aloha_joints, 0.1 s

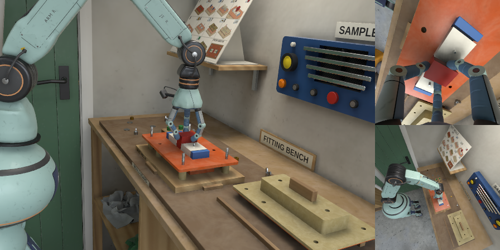R joints 13 24 106 2 45 -15, 451 -103 118, -2 0 -100, 100 3 -2, 40, tips 0 -25 145, 25 15 146, -26 15 146. Torso joints 291. Base. Camera -24 -1075 475, 43 86 -29, 90 -43 6
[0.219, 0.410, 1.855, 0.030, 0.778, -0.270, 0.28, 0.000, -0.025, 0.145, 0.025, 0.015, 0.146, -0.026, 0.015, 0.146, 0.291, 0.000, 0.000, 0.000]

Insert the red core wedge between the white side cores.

[0.219, 0.416, 1.859, 0.030, 0.767, -0.270, 0.18, 0.000, -0.012, 0.140, 0.003, 0.005, 0.136, -0.004, 0.006, 0.137, 0.291, 0.000, 0.000, 0.000]
